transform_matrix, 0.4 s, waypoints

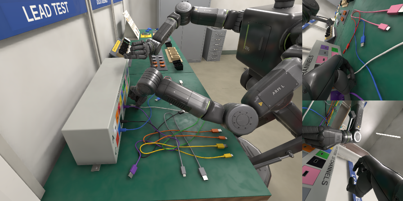R 660 37 212, 89 45 1, -44 87 23, 10, tips 18 29 106, 17 65 108, 6 44 74, -10 40 66, -21 39 60. L 626 106 0, 41 0 -91, 0 100 0, 0, tips 18 -41 107, 19 -51 108, 6 -45 62, -10 -43 55, -22 -42 50. Base. Camera 571 688 431, -2 -83 -56, -100 4 -2
right matrix: -0.092 -0.438 0.894 0.660 0.210 0.869 0.447 0.037 -0.973 0.229 0.012 0.212; gripper: 0.010; thumb: 0.018 0.029 0.106; index: 0.017 0.065 0.108; middle: 0.006 0.044 0.074; ring: -0.010 0.040 0.066; little: -0.021 0.039 0.060
left matrix: -0.912 0.000 0.409 0.626 0.001 1.000 0.001 0.106 -0.409 0.002 -0.912 0.000; gripper: 0.000; thumb: 0.018 -0.041 0.107; index: 0.019 -0.051 0.108; middle: 0.006 -0.045 0.062; ring: -0.010 -0.043 0.055; little: -0.022 -0.042 0.050
base: 0.000 0.000 0.000

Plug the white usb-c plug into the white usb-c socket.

right matrix: -0.092 -0.438 0.894 0.660 0.209 0.870 0.447 0.045 -0.974 0.228 0.012 0.212; index: 0.017 0.065 0.107
left matrix: -0.907 0.000 0.421 0.618 -0.001 1.000 -0.002 0.115 -0.421 -0.003 -0.907 0.035; thumb: 0.020 -0.057 0.096; index: 0.023 -0.035 0.096; middle: 0.006 -0.045 0.061; ring: -0.010 -0.044 0.055
